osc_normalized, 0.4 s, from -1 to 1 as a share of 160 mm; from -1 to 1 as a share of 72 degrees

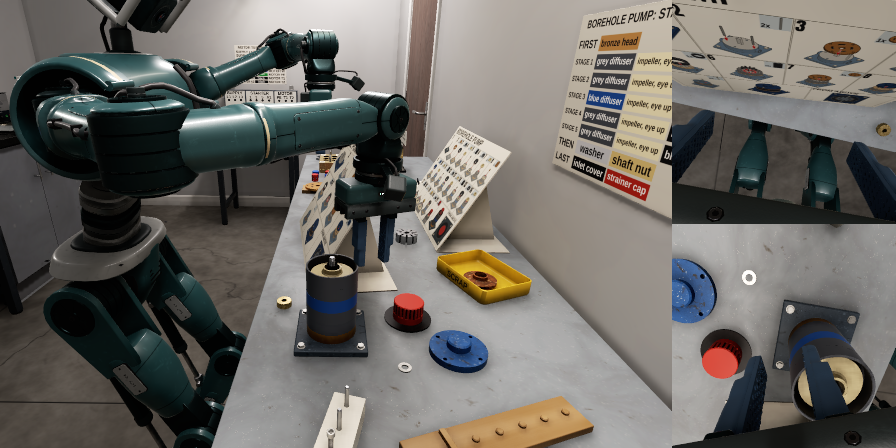R 491 -285 181, -1 0 -100, -93 -38 1, 31. L 405 101 281, 0 0 -100, 0 -100 0, 110. Base. Camera 425 -850 457, 2 93 -37, 100 -1 1

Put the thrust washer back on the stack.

[0.286, -0.215, -0.407, 0.000, 0.000, 0.000, 0.43, 0.000, 0.000, 0.000, 0.000, 0.000, 0.000, -1.00, 0.000, 0.000, 0.000]
